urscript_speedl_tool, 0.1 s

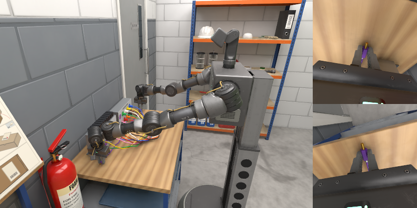R -147 758 1610, -5 100 1, 97 5 -24, 15. L -321 756 902, 0 98 20, -97 -5 24, 15. Base. Camera 771, 0 40 92, 100 0 0

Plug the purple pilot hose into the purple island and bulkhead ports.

speedl(in_tool([0.000, 0.000, 0.000, 0.00, 0.00, 0.00]), a=5) # right
rq_move(254) # right
speedl(in_tool([0.000, 0.000, 0.000, 0.00, 0.00, 0.00]), a=5) # left
rq_move(255) # left
set_base([0.000, 0.000, 0.00])
